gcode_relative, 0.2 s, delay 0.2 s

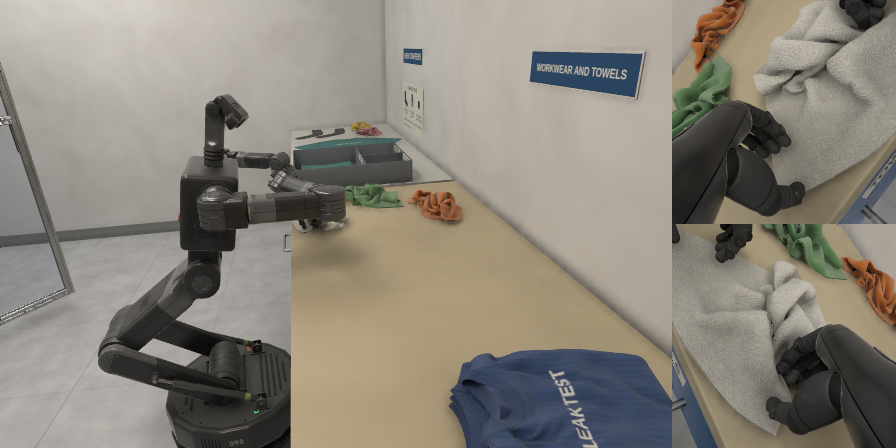R 364 108 820, 2 1 -100, 89 46 2, 24, tips 15 28 124, 21 70 125, 4 65 125, -13 62 122, -28 64 110. L 384 316 817, 1 0 -100, -87 49 -1, 41, tips 15 -19 124, 21 -75 125, 3 -76 125, -12 -76 121, -27 -78 109. Base. Camera 175 -1475 1458, 17 91 -37, 98 -21 -6

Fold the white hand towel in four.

T1 G91 G1 X-2.2 Y-1.1 Z1.5 A0.0 B0.0 C0.0 S0.0
T1 M100 (thumb) 1.2 12.2 -6.1
T1 M100 (index) -0.9 -7.5 -2.9
T1 M100 (middle) 1.0 -4.6 -1.5
T1 M100 (ring) 0.0 -1.0 0.0
T1 M100 (little) -0.1 -1.0 0.0
T2 G91 G1 X-1.9 Y1.8 Z0.0 A0.0 B0.0 C0.0 S28.8
T2 M100 (thumb) -0.6 -1.4 0.0
T2 M100 (index) 0.0 2.7 0.1
T2 M100 (middle) -0.2 2.7 -0.1
T2 M100 (ring) 0.0 3.0 0.0
T2 M100 (little) -0.1 3.1 0.0
